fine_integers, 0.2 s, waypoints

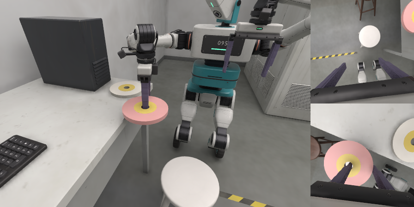R 550 -281 855, 0 0 -100, -97 -25 0, 77. L 422 75 984, 0 0 -100, 0 -100 0, 128. Camera 1083 -83 1191, -82 -25 -52, -30 96 1
54995,-28111,85517,-24804,19278,28,7747,42195,7502,98373,31370,21,50,12800

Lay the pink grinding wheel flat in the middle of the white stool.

54564,-23311,83717,-24925,18854,-143,6744,41851,9264,98373,31413,26,-2,12800
